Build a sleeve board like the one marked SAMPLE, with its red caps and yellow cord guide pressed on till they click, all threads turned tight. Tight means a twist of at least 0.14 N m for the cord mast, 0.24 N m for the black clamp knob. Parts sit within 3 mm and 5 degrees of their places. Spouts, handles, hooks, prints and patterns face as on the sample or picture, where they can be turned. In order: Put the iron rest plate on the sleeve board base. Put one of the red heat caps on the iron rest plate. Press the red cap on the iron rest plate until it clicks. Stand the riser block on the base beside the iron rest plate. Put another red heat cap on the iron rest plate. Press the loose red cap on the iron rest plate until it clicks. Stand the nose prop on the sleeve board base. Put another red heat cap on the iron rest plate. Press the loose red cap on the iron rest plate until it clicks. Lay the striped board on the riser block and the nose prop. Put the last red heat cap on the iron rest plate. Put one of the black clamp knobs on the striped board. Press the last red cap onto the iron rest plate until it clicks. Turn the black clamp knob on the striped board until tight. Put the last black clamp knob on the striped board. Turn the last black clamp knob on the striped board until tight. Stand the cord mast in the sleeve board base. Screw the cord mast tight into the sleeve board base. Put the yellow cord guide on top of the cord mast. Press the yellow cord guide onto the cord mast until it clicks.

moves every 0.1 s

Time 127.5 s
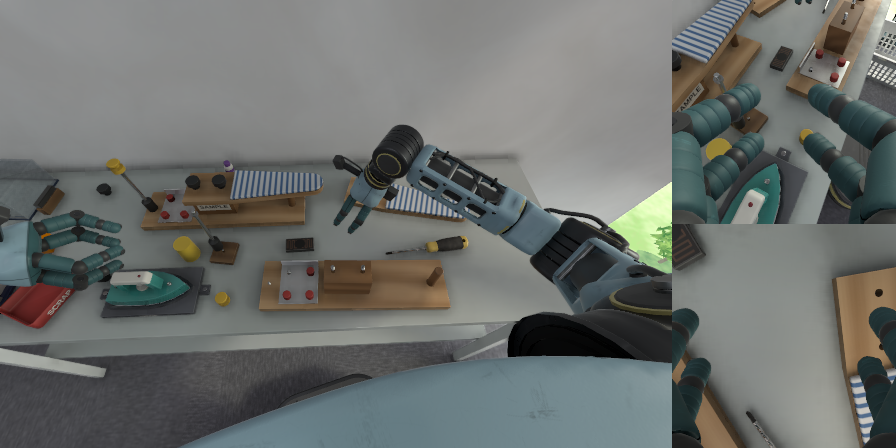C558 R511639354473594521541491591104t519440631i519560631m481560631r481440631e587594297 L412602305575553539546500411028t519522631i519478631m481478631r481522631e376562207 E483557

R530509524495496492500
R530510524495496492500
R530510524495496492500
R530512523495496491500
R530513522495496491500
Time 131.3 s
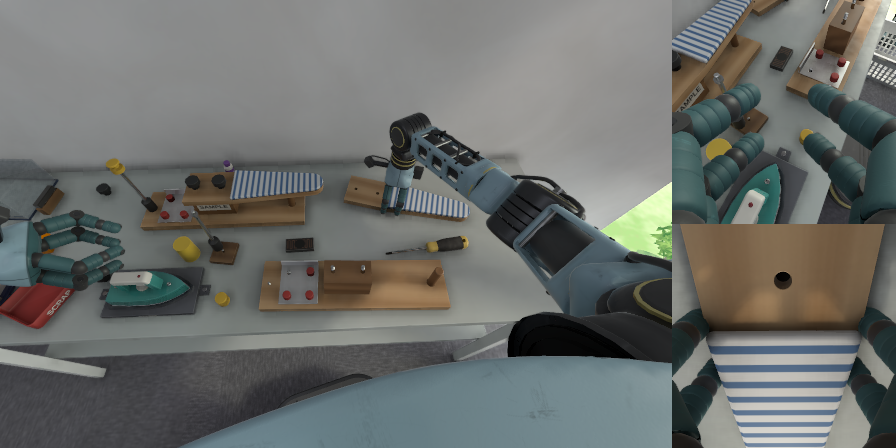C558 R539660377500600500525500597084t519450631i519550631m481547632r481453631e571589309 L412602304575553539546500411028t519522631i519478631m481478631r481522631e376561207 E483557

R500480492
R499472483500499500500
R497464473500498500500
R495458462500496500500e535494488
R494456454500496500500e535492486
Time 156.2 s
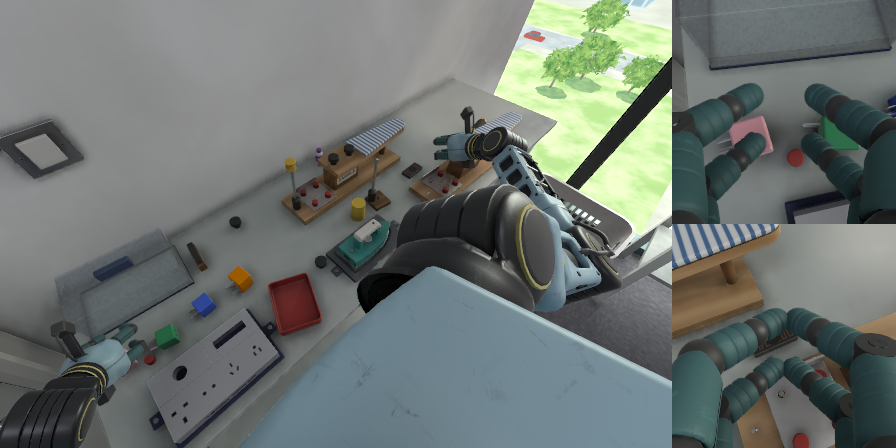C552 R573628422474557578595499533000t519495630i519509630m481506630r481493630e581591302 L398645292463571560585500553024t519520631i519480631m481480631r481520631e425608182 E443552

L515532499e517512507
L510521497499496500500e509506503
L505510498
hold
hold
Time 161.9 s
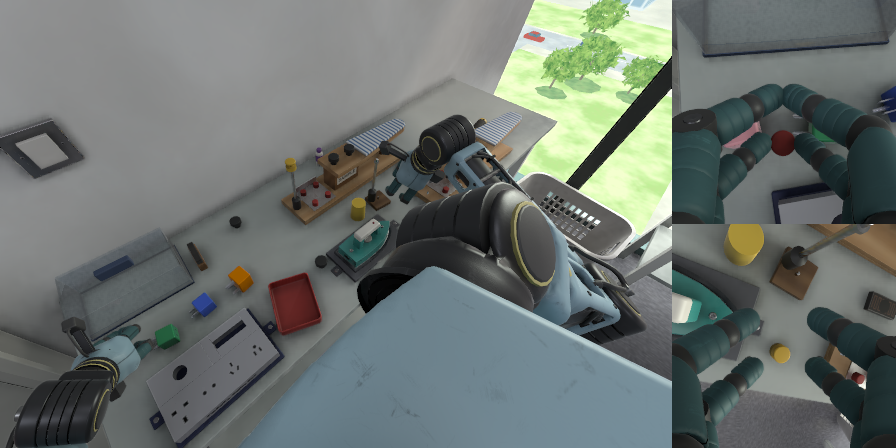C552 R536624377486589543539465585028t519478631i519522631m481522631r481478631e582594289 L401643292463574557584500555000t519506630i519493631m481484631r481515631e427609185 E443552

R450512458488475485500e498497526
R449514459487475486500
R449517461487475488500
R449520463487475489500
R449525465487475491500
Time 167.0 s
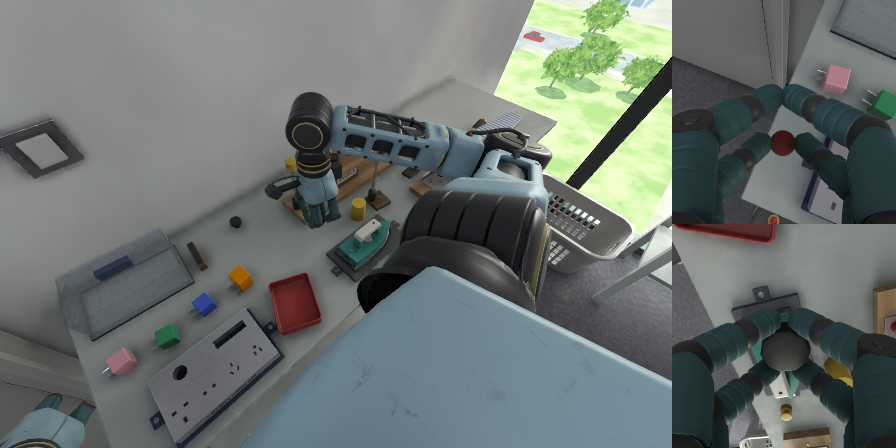C552 R490618348500600500451500587004t519491629i519510631m481513629r481490630e565575337 L405617256439574529543500590000t519505630i519492630m481484631r481515631e432611173 E443552

hold
hold
hold
B500499498
B500493491
B499483479
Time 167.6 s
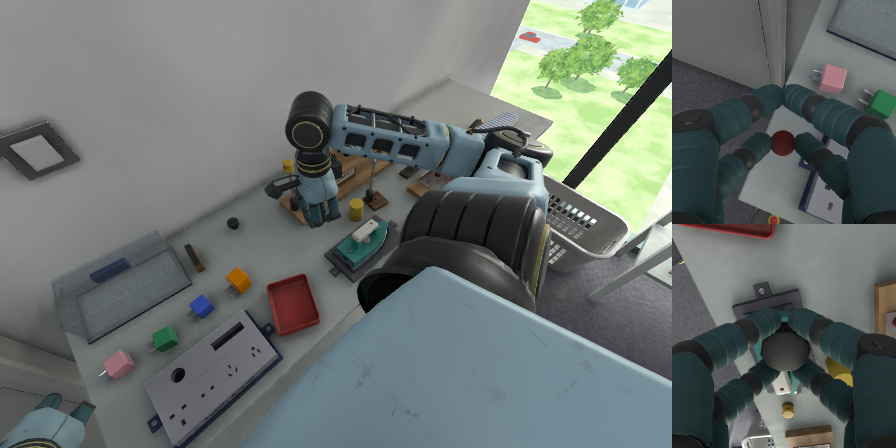C552 R491618349500600500451500587004t519491629i519510631m481513629r481490630e565575338 L405617257439574529543500590000t519505630i519492630m481484631r481515631e433611173 E443552

Rt499504499i500488495m500496499r500508497 B498470465
Rt499502499i500491496m500499499r500505498 B497460452
B496451442
B495445434
Rt500503499r500507497 B494441430
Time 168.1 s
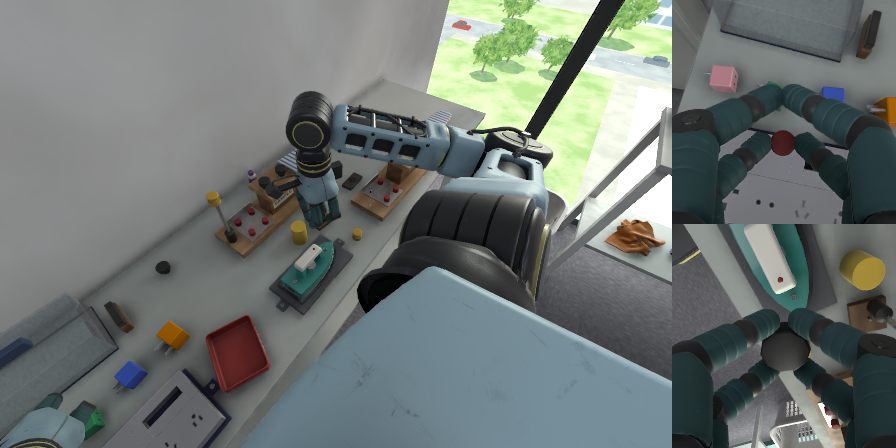C552 R491618348500600500451500587004t518490630i519510631m481514629r481489630e561575335 L405617256439574529543500590000t519505630i519492630m481484631r481515631e432611168 E443552

B494441428
B494442430
B495445434
B495451441
L499500497 B496459450
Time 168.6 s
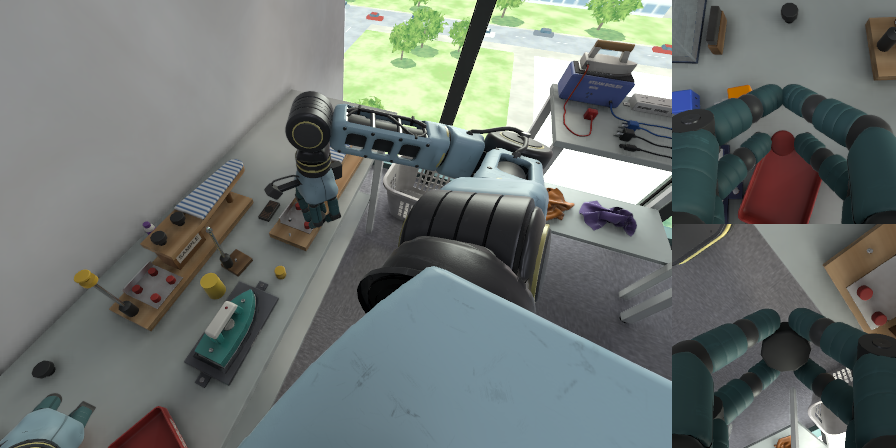C553 R490618348500600500451500587004t519490630i519511631m481514629r481490630e561575335 L405617256439574529543501590000t519505630i519492630m481484631r481515631e431611168 E443552

B498469462
B499480476
B500491489
B503493491
B508485480
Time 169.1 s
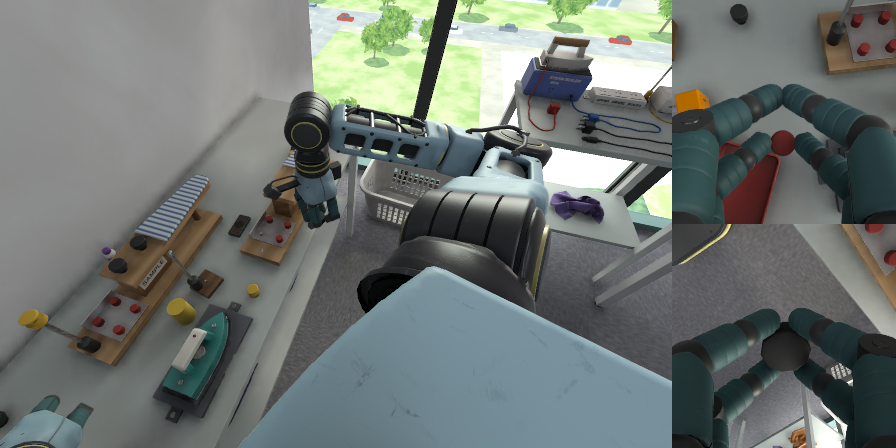C552 R490618348500600500451500587004t519490630i519511631m481514629r481490630e564574338 L405617256439574529543500590000t519505630i519492630m481484631r481515631e433611172 E443552

B513472463
B518461449
B521452438
Ri500490496r500506498 Li500503499 B524445430
B525442425
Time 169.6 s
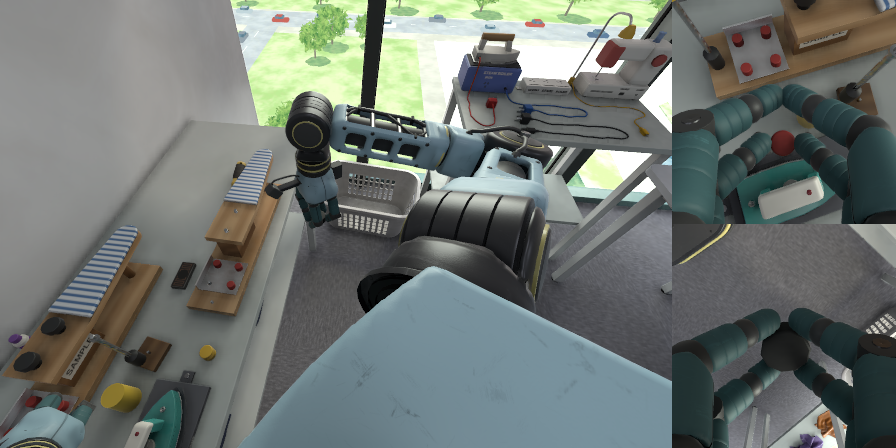C552 R490618348500600500451500587004t519490630i519511631m481514629r481490630e562575335 L405617256439574529543500590000t519505630i519492630m481484631r481515631e434611167 E443552

B525442425
B523444427
B522448434
B519456443
B515466455
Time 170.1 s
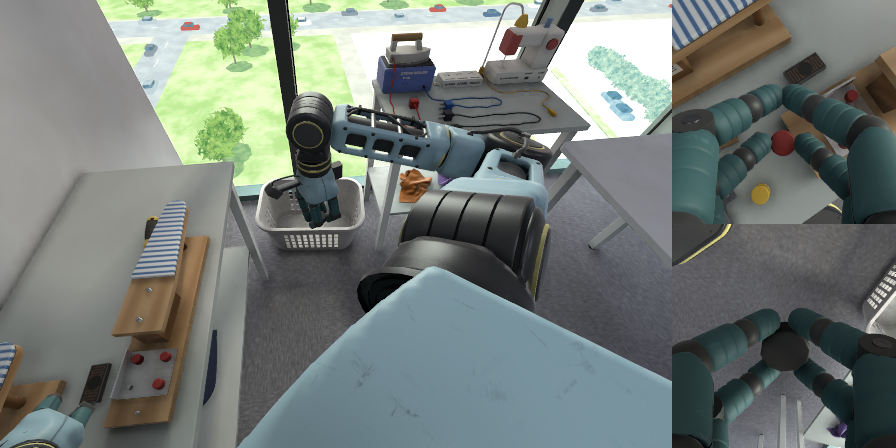C553 R490618347500600499451500587004t519490630i519511631m481514629r481489630e563575334 L405617256439574528543501590000t519505630i519492630m481484631r481515631e433611167 E443552

B510477469
B505489485
hold
hold
Li500504499
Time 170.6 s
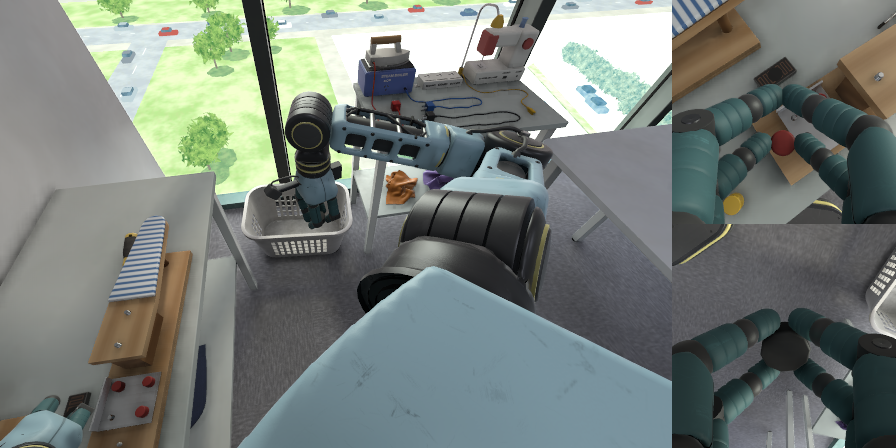C552 R490618348500600500451500587004t519490630i519511631m481514629r481489630e565575338 L405617256439574529543500590000t519505630i519492630m481484631r481515631e432611173 E443552

hold
hold
hold
hold
hold
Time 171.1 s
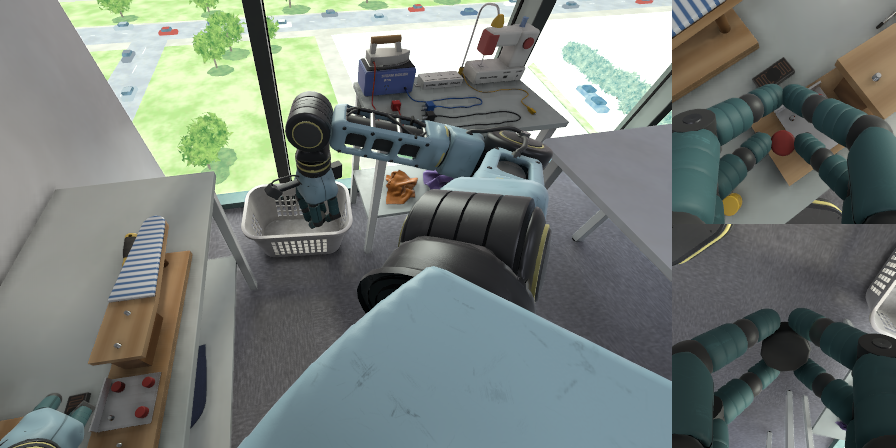C552 R490618348500600500451500587004t519490630i519511631m481514629r481489630e565575337 L405617256439574529543500590000t519506630i519492631m481484631r481515631e432611172 E443552

hold
hold
hold
E504500
E521500
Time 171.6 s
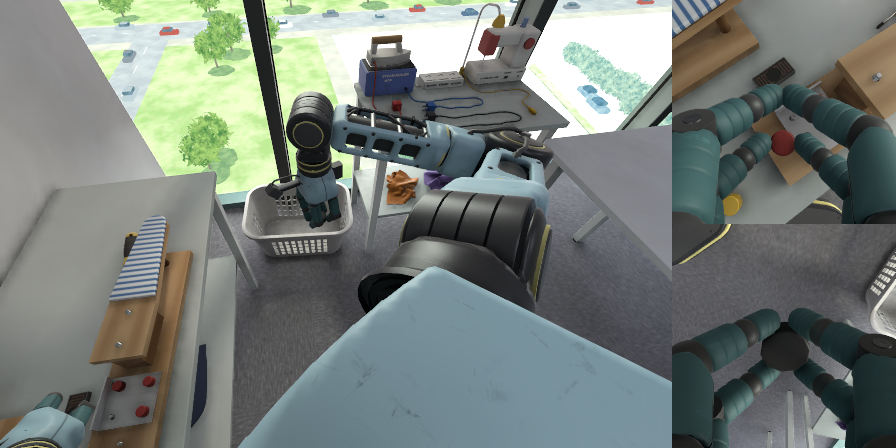C552 R491618348500600500452500588004t519490630i519511631m481514629r481489630e566575336 L405617257439574529544500590000t519506630i519493631m481484631r481515631e432611173 E443552

E548500
Ri501489495m501499500 E582500
E613500
E639500
E655500
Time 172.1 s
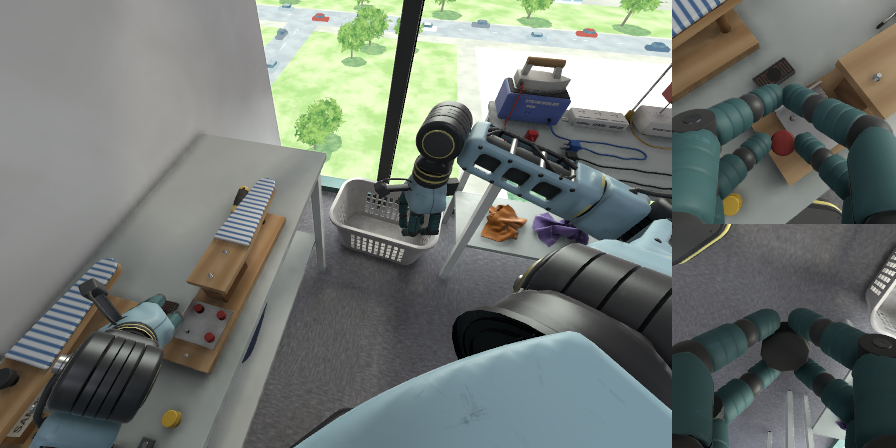C552 R548618339500600500500500600004t519490630i519510630m481514630r481489630e608575293 L429617299460574555581500558000t519506630i519493631m481484631r481515631e412611213 E472552

E662500
E658500
E644500
E620500
E589500
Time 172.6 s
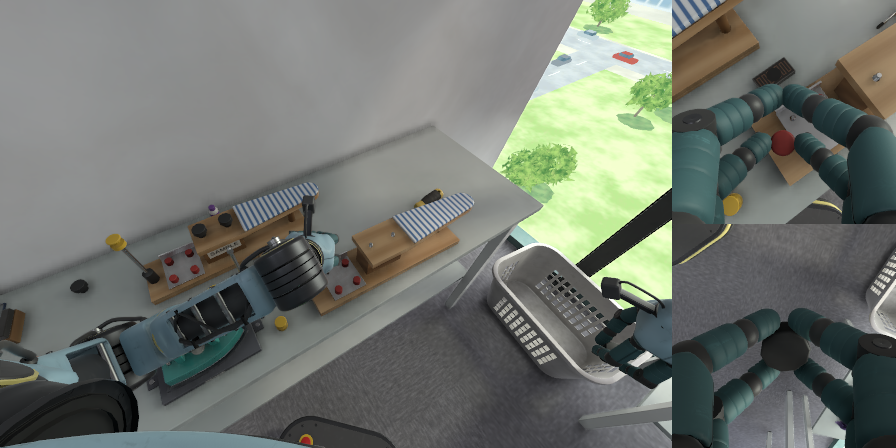C552 R608618276500600500569500573004t519490630i519510630m481514630r481489630e620575202 L495617330509574567599500486000t519506630i519493631m481484631r481515631e423611279 E515552

E554500
hold
hold
hold
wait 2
Li500503498
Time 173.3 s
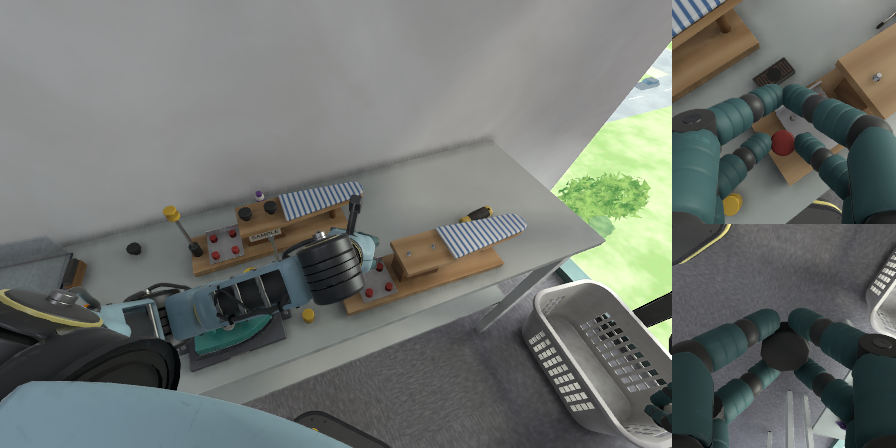C552 R614618261500600500578500563004t519490630i519510630m481514630r481489630e615575186 L509617330518574565596500473000t519506630i519493630m481484631r481515631e431611289 E523552

L499500500
L500503503
L503508506i500503499
L507522513
L510537519
L511552521e498502495
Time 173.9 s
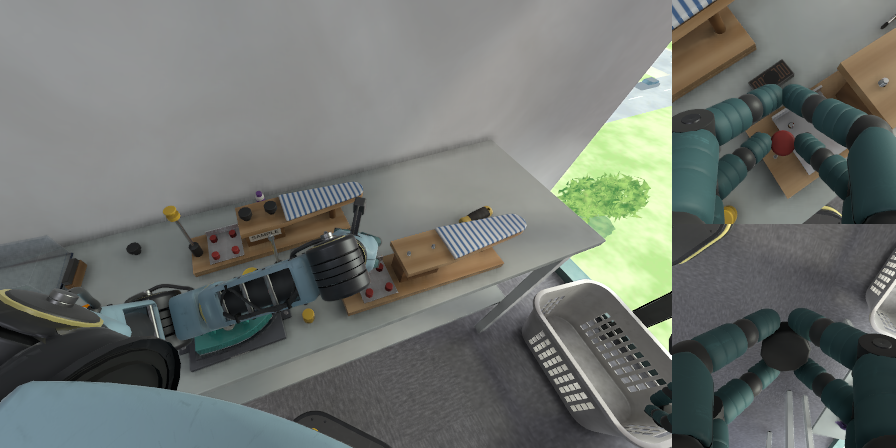C552 R614618261500600500578500563004t519490630i519510630m481514630r481489630e615575186 L511623334518574565596501473000t519505630i519492630m481484631r481515631e431611288 E523552

L510559520500500499500e498502494
L507558515e499502494
L505551510e500503494
L502538505
L501524502
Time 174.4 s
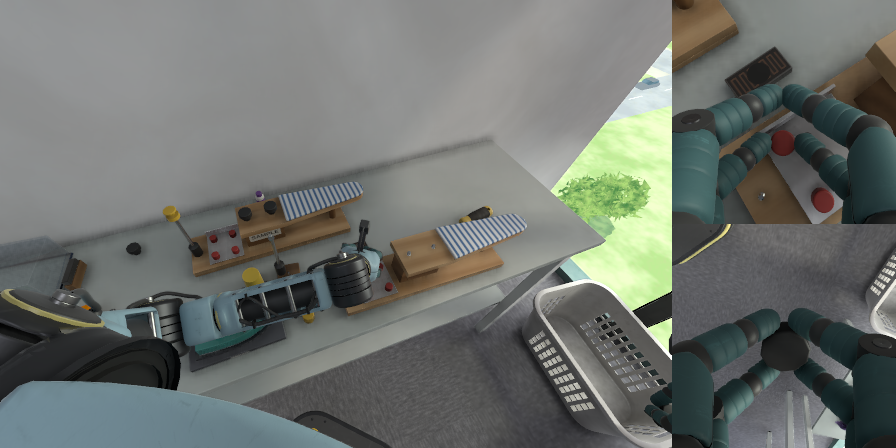C552 R614618261500600500578500563004t519490630i519510630m481514630r481489630e615575186 L515646341518573565596500474000t519506630i519492630m481484631r481515631e431612286 E523552

L499512500
hold
hold
hold
L500502499
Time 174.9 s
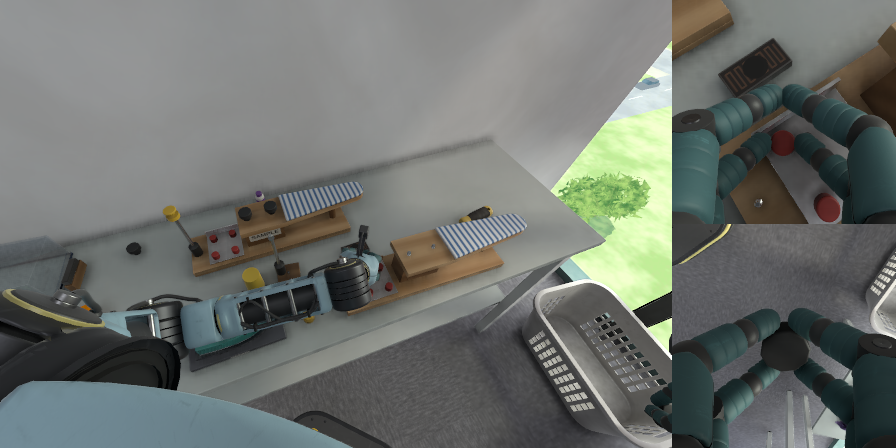C552 R614618261500600500578500563004t519490630i519510630m481514630r481489630e615575186 L515649341518574565596500473000t519505630i519492630m481484631r481515631e431613285 E523552

L501505498
L501508498
L500509498e503503493
L499508499e504504490
L499506499e504505489
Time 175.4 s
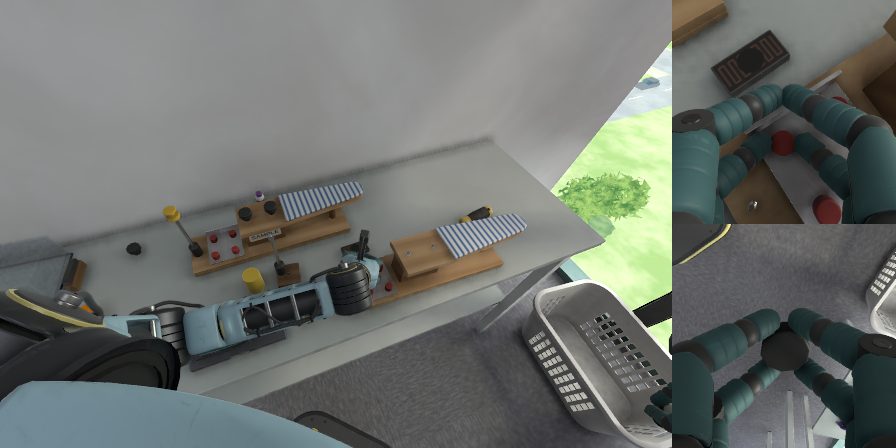C552 R614618261500600500578500563004t519490630i519510630m481514630r481489630e615575186 L515653340518574565596500473000t519505630i519492630m481484631r481515631e432614283 E523552

L499504499
Lm500505498
L499499499t500502500i500500499m500503498r500497498
L498495500t500510501i500492501m500499500r500501500
L498492500t500515501i500487501m500497500r500505500
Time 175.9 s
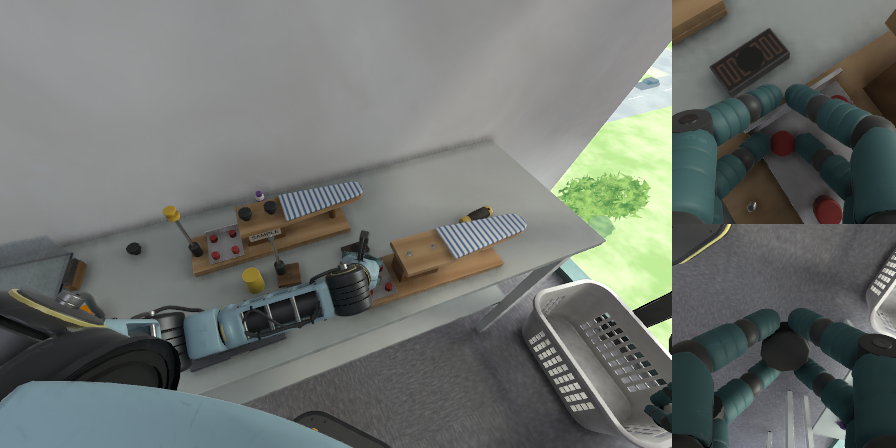C552 R614618261500600500578500563004t519490630i519510630m481514630r481489630e615575186 L515653340518574565596500473005t519511631i519489630m481483631r481515631e432615281 E523552

L498490500m500497500
L498492500t500507500m500497500r500504500
L499494500t500495500i500505500m500505500r500495500
L499498500t500495500i500505500m500505500r500495500
Lt500495500m500505500r500495500
